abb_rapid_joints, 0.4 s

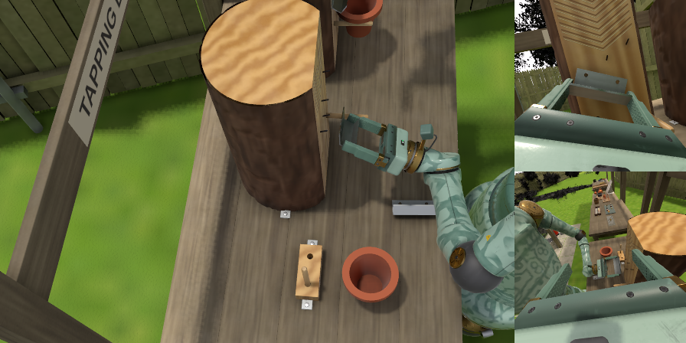R joints 70 33 -32 91 -93 105 -78, 465 -96 532, -17 91 -37, 98 20 5, 110. L joints 37 30 -89 94 -49 -98 -62, 484 120 222, 94 -4 34, 12 -89 -44, 95. Torso joints 396. Base. Camera 320 789 1384, 25 -41 -88, -95 -28 -14
T_ROB_R: MoveAbsJ [70.4,33.1,-31.8,90.8,-92.9,104.8,-78.2], vmax, fine, tool0;
T_ROB_R: g_MoveTo 110.0;
T_ROB_L: MoveAbsJ [37.1,30.4,-89.0,94.5,-49.4,-97.7,-61.7], vmax, fine, tool0;
T_ROB_L: g_MoveTo 95.0;
Set_torso [396.3];
Set_base [0.0,0.0,0.0];

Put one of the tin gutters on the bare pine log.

T_ROB_L: MoveAbsJ [36.7,29.2,-88.2,91.6,-50.8,-98.8,-59.4], vmax, fine, tool0;
T_ROB_L: g_MoveTo 85.0;
